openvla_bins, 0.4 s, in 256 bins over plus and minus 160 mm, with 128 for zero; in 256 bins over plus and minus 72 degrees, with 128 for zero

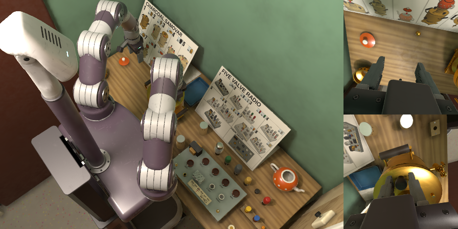R 12 -64 1441, 2 47 88, -84 49 -25, 32. L -180 -299 1632, 2 46 89, 62 69 -37, 66. Base. Camera 1483, -2 -47 -88

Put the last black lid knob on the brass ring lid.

129 122 113 128 128 128 90 118 117 134 128 128 128 180 128 128 128
